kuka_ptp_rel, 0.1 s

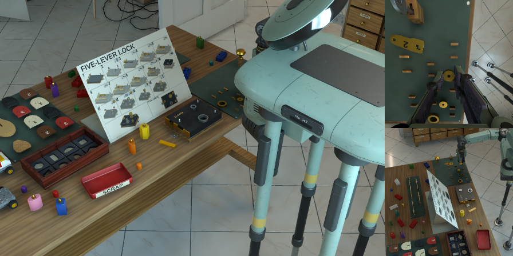R joints 108 108 -87 110 -72 86 91, 514 -357 858, 0 0 -100, -100 -1 0, 23. Torso joints 581. Base. Camera -488 1015 1960, 56 -54 -63, -70 -71 0

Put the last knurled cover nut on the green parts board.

PTP_REL {A1 -0.08, A2 -0.51, A3 -0.79, A4 0.29, A5 -0.76, A6 -0.64, A7 0.18}
GRIP(14.0)
